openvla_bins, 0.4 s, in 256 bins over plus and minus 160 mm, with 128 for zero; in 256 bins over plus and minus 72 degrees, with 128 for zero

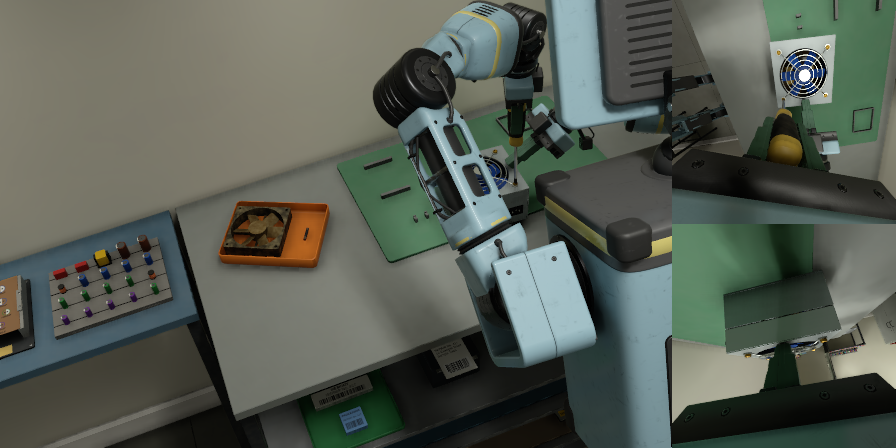R 373 -133 1635, -70 62 36, 24 68 -70, 0. L 344 -197 1485, 13 69 71, 9 -72 68, 31. Base. Camera 1235, -13 -69 -71

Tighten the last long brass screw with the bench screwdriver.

128 128 128 128 128 128 0 128 129 131 134 160 160 0 128 128 128
